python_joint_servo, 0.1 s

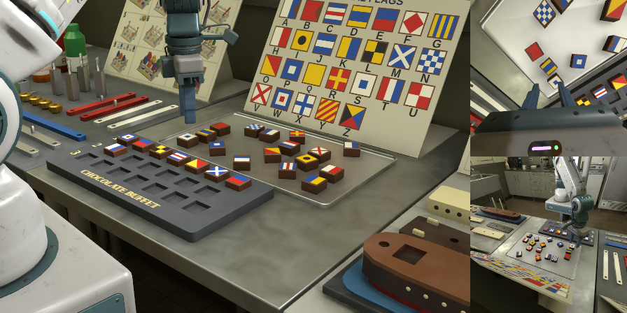R joints -8 49 33 91 -32 51 -100, 552 281 64, 0 0 -100, -46 -89 0, 38. Torso joints 528. Camera -62 -542 423, 61 68 -41, 74 -67 -2
arm.servo_j([-0.138, 0.850, 0.575, 1.580, -0.556, 0.883, -1.744])
arm.gripper.move(0.038)
torso.move(0.528)

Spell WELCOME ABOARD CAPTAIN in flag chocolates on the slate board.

arm.servo_j([-0.085, 0.972, 0.646, 1.393, -0.638, 0.986, -2.138])
